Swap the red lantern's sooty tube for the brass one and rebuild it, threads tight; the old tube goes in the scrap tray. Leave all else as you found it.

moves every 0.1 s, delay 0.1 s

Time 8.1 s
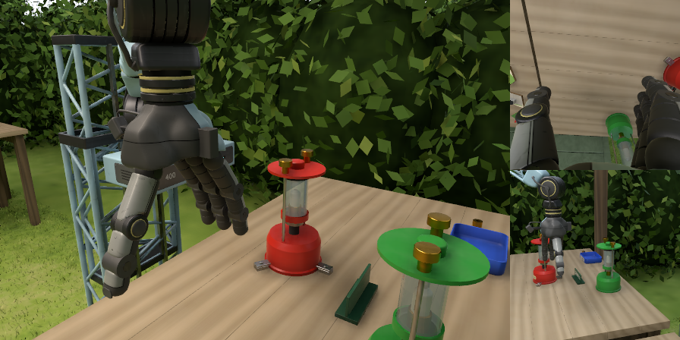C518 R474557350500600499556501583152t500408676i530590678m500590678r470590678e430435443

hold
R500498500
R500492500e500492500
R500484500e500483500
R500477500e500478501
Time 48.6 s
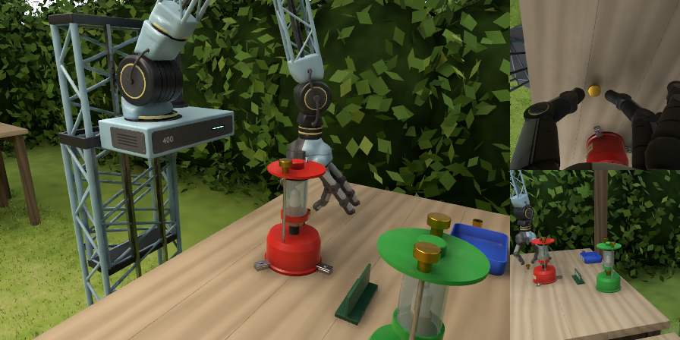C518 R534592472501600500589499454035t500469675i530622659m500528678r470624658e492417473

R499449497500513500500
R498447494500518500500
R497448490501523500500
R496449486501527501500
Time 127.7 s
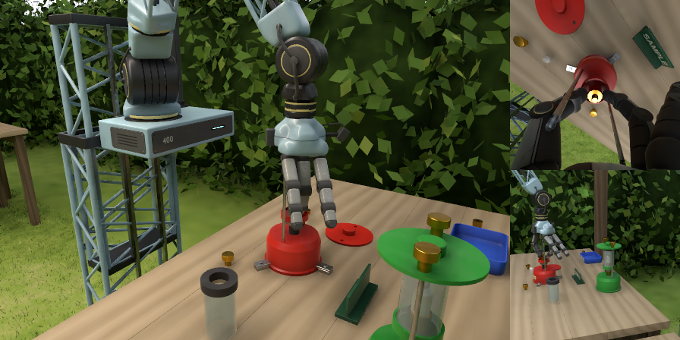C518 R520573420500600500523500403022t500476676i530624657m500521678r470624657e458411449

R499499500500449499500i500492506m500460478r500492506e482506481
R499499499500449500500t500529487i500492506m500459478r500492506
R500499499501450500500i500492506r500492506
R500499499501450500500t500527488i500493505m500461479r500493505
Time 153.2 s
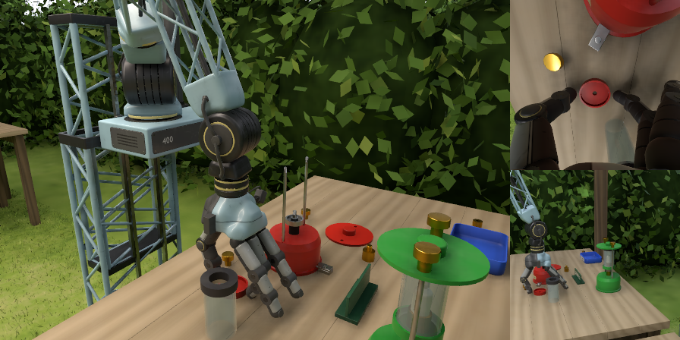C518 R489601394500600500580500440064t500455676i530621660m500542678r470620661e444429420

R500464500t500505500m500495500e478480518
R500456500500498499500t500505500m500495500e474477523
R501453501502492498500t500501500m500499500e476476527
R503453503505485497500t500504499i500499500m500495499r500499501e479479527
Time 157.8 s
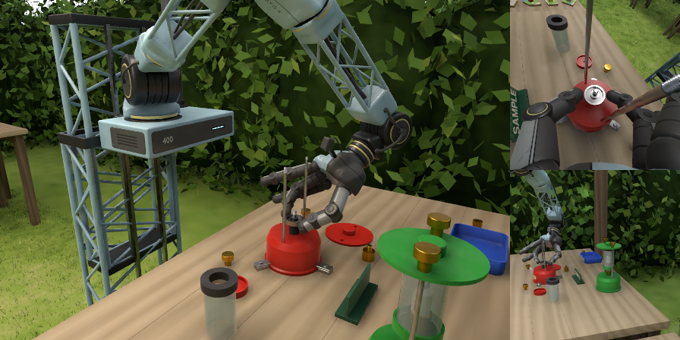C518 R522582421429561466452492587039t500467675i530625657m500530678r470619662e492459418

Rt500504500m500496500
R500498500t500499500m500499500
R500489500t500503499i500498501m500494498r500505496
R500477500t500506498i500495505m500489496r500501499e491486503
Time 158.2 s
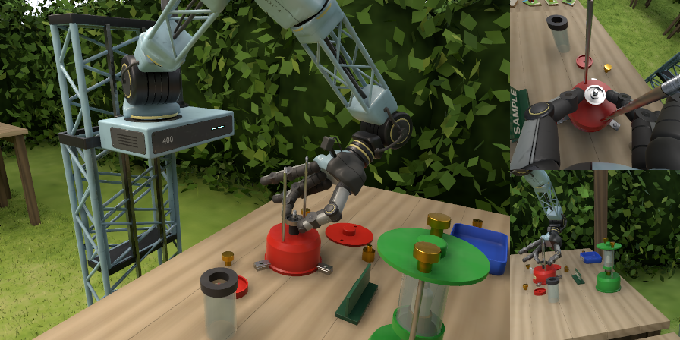C518 R522582421429562466452492587036t500469676i530625657m500528678r470619662e492459418

R499462500t500509498i500493506m500486496r500496503e486477506
R500452500t500509498i500492506r500492506e483469511
R502446501t500509498i500492506r500494505e482466515
R504446503t500509498i500492506r500497502e485467520
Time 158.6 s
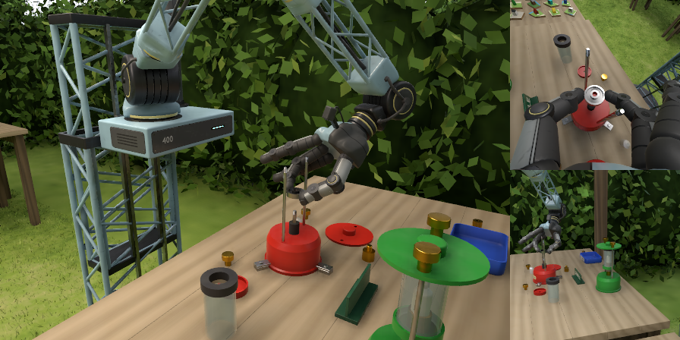C518 R522564421429562466451492587033t500470675i530616664m500526677r470611668e486448421

R510450508i500492505m500487496r500499501e496466531
R517458514i500492505e505474531
R527473520i500492505r500497502
R533490523i500492505r500498501
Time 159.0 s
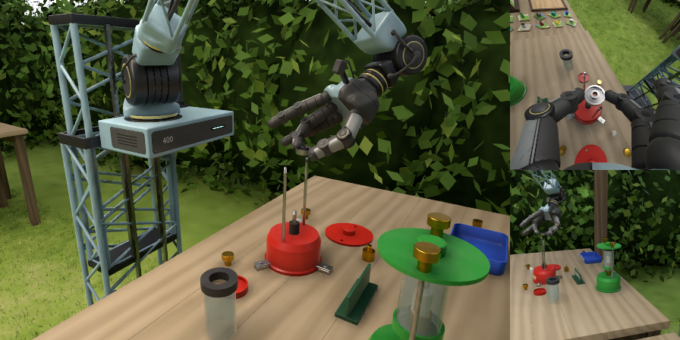C518 R527543425429562466452492587033t500471675i530607670m500527677r470609670e483434432

R537508526i500492504
R539521529i500495502r500498501
R536532528i500497501r500496502e541535504
R531539524i500496501e540536505
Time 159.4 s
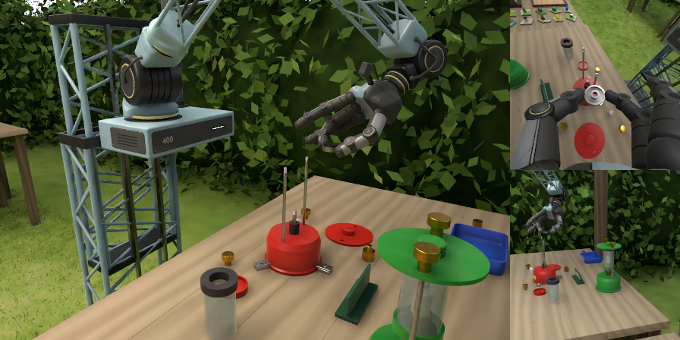C518 R544548437429561467452492587033t500471675i530598675m500527677r470606671e496441437

R526545520r500496502e539530516
R523548518i500498501r500496502e537530517
R519550515
R515552510r500496502
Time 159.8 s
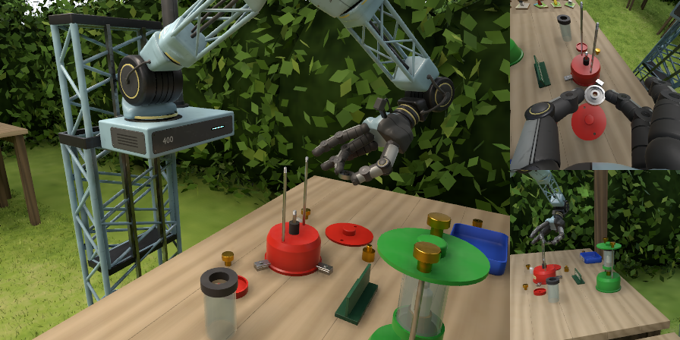C518 R555568446428561467452491587033t500471675i530595676m500527677r470601674e514456442

R510550507
R506545506
R503533502e511525498
R501523500r500498501
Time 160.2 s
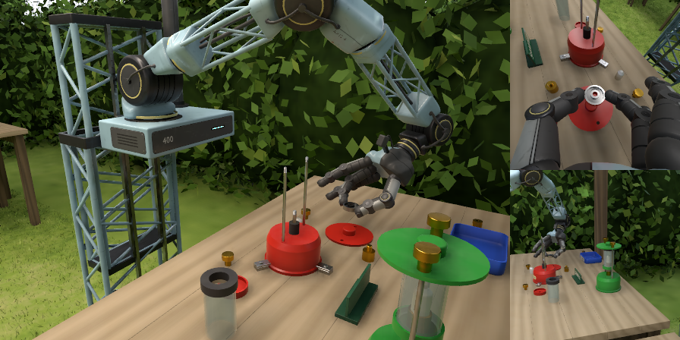C518 R559589449428561466452491587033t500471675i530594676m500527677r470598675e524471444

R500513500500500499500
R499507500
R499503500
hold
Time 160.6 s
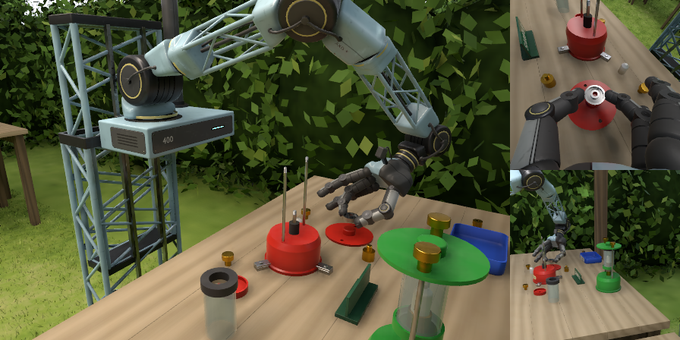C518 R560594449428561466452492587033t500471675i530594676m500527677r470597676e526477443

hold
hold
hold
R500505499
R500511499
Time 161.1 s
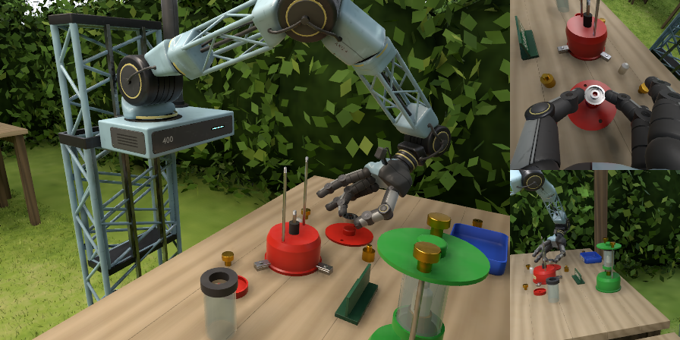C518 R559594449429561466452492587033t500471675i530594676m500527677r470596676e526477443

R500512499
R500509500t500507498m500490497
R500506500501500500500t500502499m500497499
R500504500t500499500m500501500
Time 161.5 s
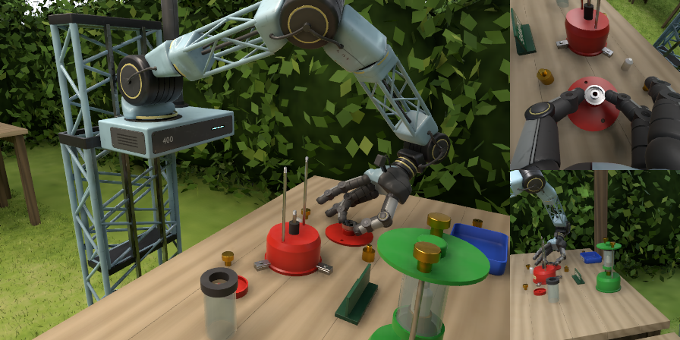C518 R559599449428561466452492587033t500471675i530594676m500527677r470596676e527480443

R500502500500500500500
Rt500499500
Rt500499500m500501500
Rt500497500m500503500
Rt500494500i500510495m500505500r500509495
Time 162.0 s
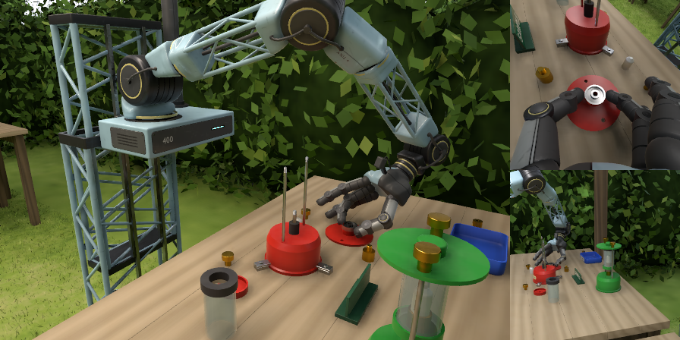C518 R559600449428561467452491587037t500469676i530594676m500529678r470596676e527481443

Rt500495500i500519489r500516490
R499498500t500497500i500520488r500516490
R499488500i500518488r500516489
R499477499t500501500i500514490m500499500r500515489
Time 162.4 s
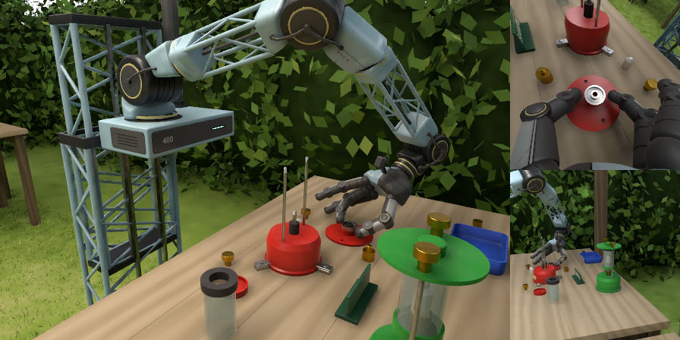C518 R559600449428561467452491587046t500464676i530611667m500533678r470610668e527480443

R497464497t500505500m500496500e487475497
R493454495e482468495
R487448490t500505500m500496500e477461495
R483448488t500504500m500496500e474460495
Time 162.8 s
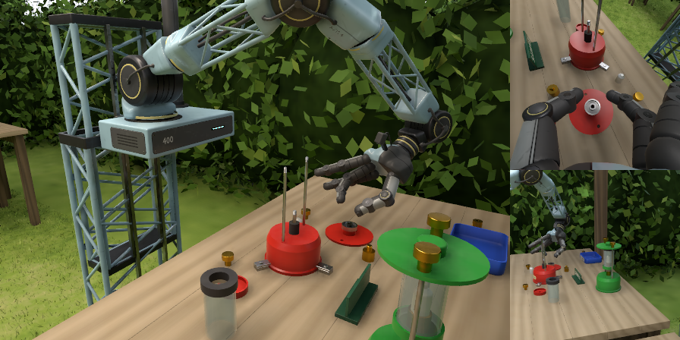C518 R558585448429562466452491587040t500467676i530623658m500531678r470625657e522469442

R480450485i500501499m500496499r500499501
R477452483t500501500i500502498m500500501r500500499
R475454481i500502498m500499500
R473456479t500504499i500500499m500494499r500499501
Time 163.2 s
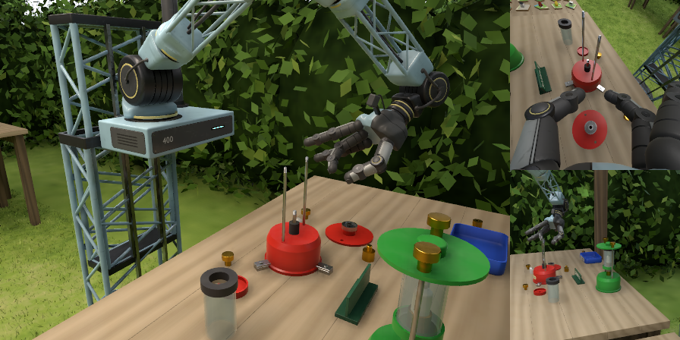C518 R549563441429562466451491587033t500470676i530623659m500527677r470624658e509451440

R470460477t500501500i500502498m500499500r500503497e463467496
R467466476t500503499i500502498m500497499r500503497
R467478475t500499501i500505496m500502501r500504496
R470493477
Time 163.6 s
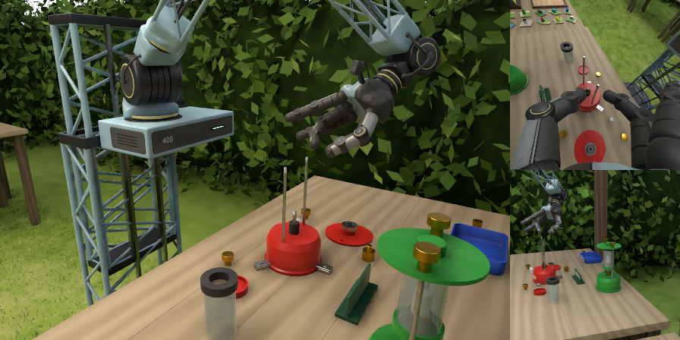C518 R534544430429562467452491587029t500472675i530621661m500524677r470620661e492435439

R474514480m500502501
R479531483
R485545488e507522480
R491551494e513529479
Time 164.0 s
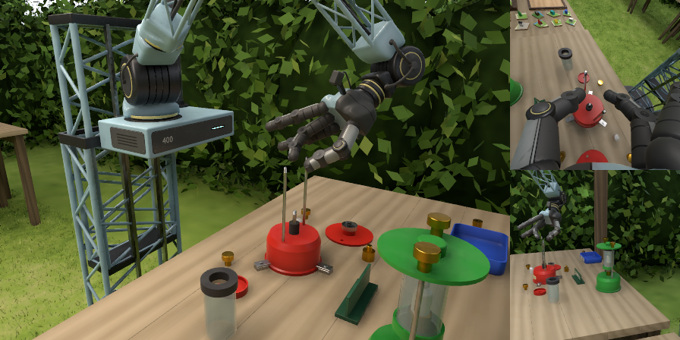C518 R523552422428561467452491587032t500471676i530625657m500526678r470621660e486433436

R495550497e516530483
R498544499e516527487
R500533500e513521491
R500522500
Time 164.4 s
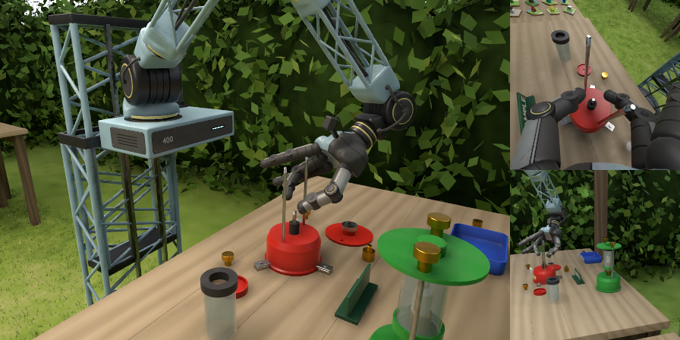C518 R521571420428561467452491587032t500471676i530625657m500526678r470621660e492446428

R500513500
R500508500
hold
hold
